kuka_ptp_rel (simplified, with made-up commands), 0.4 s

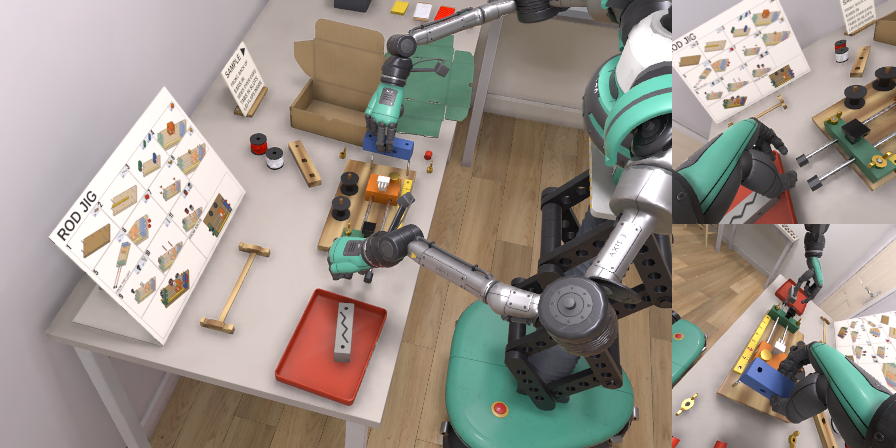R joints 56 43 -71 81 97 -58 -59, 486 -125 119, 0 -1 -100, 11 99 -1, 26, tips 16 25 124, 24 66 125, 7 66 126, -10 43 56, -22 41 51. L joints 33 60 -57 99 48 -37 42, 493 236 87, -1 -23 -97, -100 9 -1, 15, tips 15 -26 124, 15 -68 125, 7 -44 75, -10 -40 66, -21 -39 59. Torso joints 378. Base. Camera 336 1060 1157, 15 -65 -75, -97 -23 1

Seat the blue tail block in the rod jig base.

R: PTP_REL {A1 -0.27, A2 -0.35, A3 0.20, A4 -0.82, A5 1.40, A6 -2.01, A7 -4.70}
R: GRIP(11.2)
L: PTP_REL {A1 -1.75, A2 1.79, A3 0.34, A4 2.34, A5 -2.99, A6 0.04, A7 6.53}
L: GRIP(15.6)
SET_torso({t1 -0.8})
